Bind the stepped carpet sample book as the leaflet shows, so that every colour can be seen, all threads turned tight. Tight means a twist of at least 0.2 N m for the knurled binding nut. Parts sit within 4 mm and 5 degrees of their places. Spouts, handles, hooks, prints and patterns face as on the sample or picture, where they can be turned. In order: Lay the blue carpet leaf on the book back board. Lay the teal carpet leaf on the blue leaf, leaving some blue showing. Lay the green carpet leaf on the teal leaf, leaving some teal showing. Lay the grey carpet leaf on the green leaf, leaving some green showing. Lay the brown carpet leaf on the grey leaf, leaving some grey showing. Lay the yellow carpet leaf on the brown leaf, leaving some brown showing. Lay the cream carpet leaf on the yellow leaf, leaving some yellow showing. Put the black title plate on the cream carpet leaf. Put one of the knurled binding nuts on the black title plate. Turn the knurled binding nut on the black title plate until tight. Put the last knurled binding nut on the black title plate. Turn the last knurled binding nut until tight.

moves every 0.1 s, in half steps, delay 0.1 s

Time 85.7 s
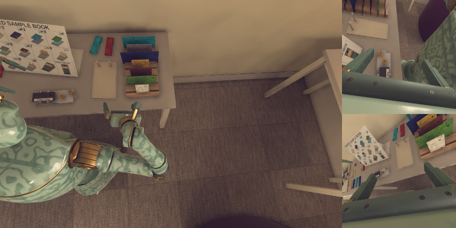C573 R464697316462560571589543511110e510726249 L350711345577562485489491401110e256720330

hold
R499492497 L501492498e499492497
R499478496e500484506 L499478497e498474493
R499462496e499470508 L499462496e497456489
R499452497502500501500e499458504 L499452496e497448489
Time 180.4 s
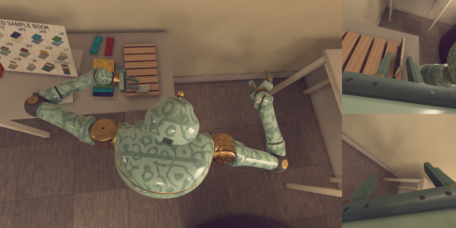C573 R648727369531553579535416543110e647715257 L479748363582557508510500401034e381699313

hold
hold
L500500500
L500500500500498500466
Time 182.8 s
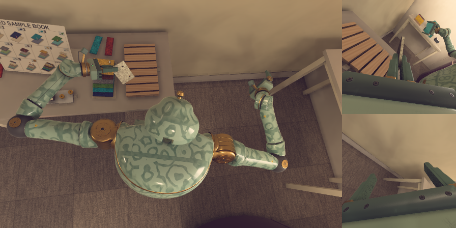C573 R648727369531553579535416543110e647715257 L452716370590532529541456420006e375691289

L447482515483478476500
L446490516483478476500
L446500516483478476500
L446508516483480476500
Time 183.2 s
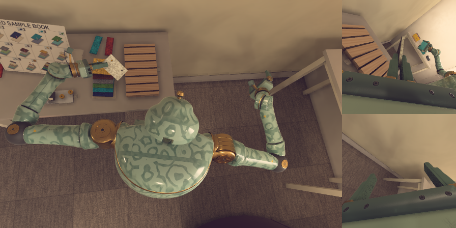C573 R648727369531553579535416543110e647715257 L440713374589520540544438435006e375691283

L450516518483480474500
L453524521483480474500
L457530522483480476500
L461536523483480476500
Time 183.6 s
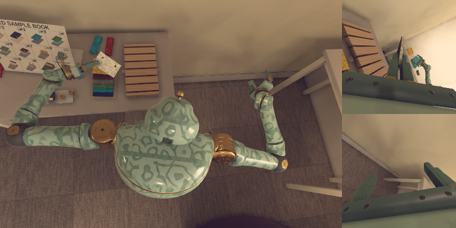C573 R648727369531553579535416543110e647715257 L430717378585509552538422450006e375692280

L465542524481480475500
L468544528481480475500
L470546528481478475500
L474548529480478477500
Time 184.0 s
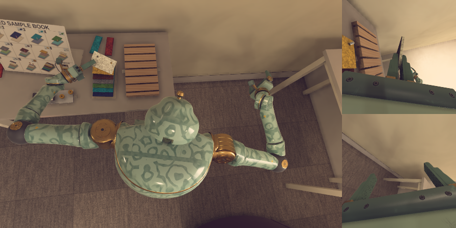C573 R648727369531553579535416543110e647715257 L422726383577501564528410467006e375693283

L478550531480480477500
L481550532480480477500
L481550532480478477500
L481552532480478479500
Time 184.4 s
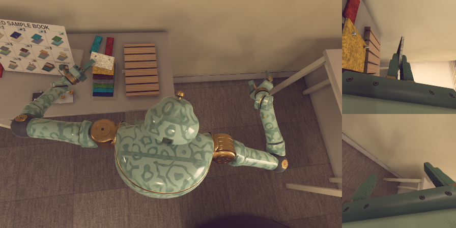C573 R648727369531553579535416543110e647715257 L417737390566498575515402485006e375695290

L484558531481480479500
L486564529483482480500
L492560518489488488500
L498550506495496496500
